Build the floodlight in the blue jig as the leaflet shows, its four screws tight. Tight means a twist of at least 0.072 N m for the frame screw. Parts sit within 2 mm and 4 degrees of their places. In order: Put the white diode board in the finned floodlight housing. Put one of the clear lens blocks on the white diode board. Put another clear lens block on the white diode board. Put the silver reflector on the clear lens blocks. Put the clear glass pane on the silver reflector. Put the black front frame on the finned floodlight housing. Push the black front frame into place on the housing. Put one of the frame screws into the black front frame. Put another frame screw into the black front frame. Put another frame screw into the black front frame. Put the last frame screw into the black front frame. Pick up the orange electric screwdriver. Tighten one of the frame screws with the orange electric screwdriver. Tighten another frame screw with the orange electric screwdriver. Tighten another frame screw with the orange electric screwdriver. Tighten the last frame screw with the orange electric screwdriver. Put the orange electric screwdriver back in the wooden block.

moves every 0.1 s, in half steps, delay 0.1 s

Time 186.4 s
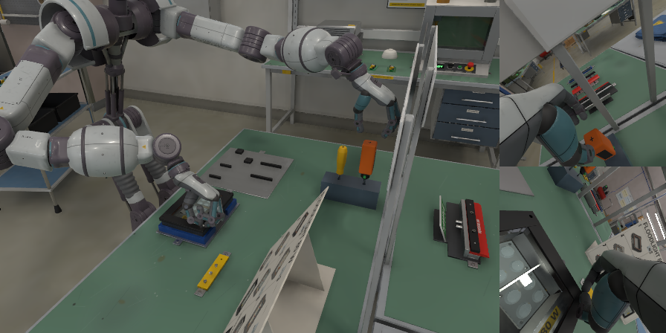C531 R456675455490590458597500477000t525550632i527573636m508555587e327601458 L589621501500600500409500541052t521478653i533406655m509406654e501578608

Rm500500496
R500500500
Rm500501497
hold
hold
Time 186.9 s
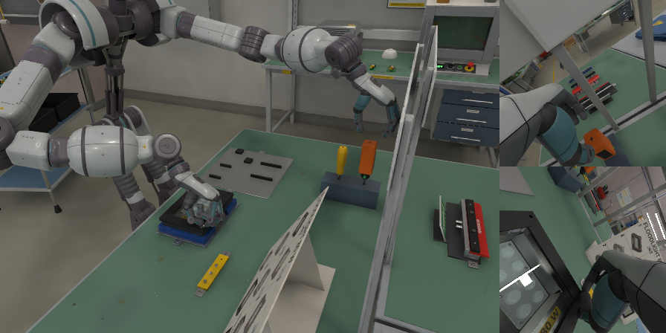C531 R456675455490590458597500477000t524551632i527573635m509555581e327601458 L589621501500600500409500541052t521478653i533406655m509406654e501578608

hold
R498498499
R498494499
R500492500
R499492502
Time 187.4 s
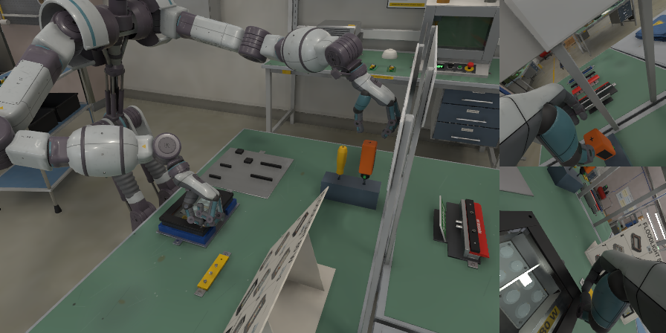C531 R456674455489590458597500477000t524551632i527572635m509556581e327601458 L589621501500600500409500541052t521478653i533406655m509406654e501578608

R499488502
R500484500
R501488498
R500496500
hold
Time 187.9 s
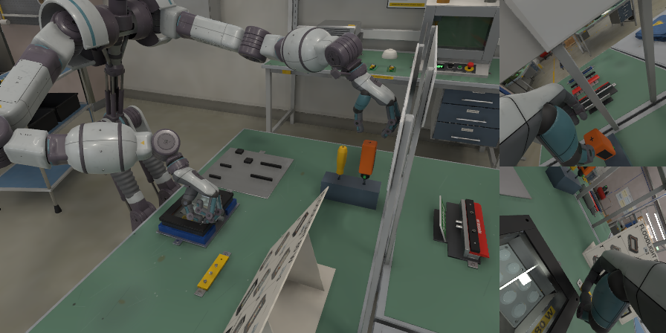C531 R456672455490590458597500477000t524551632i527572635m509556581e326600457 L589621501500600500409500541052t521478653i533406655m509406654e501578608

hold
R500494500503496499500
R501488498508492497500
R499490497516486494500
R495496496519480491500
R495498496522476490500
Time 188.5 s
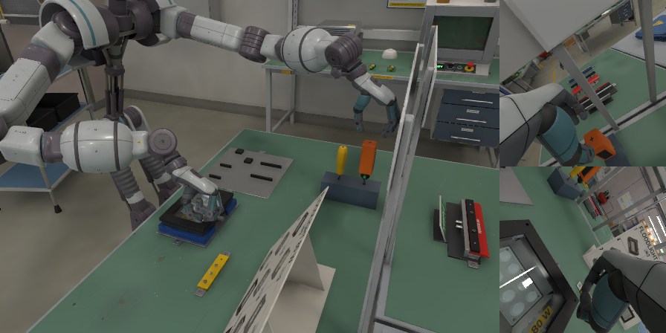C531 R456670455494592462598500482000t524551632i527572635m509556581e324597456 L589621502500600500409500541052t521478653i533406655m509406654e501578608

R496498494523474488500
R496500494524474486500
R497500497523474484500
R498500495521474483500
R496498494520474485500
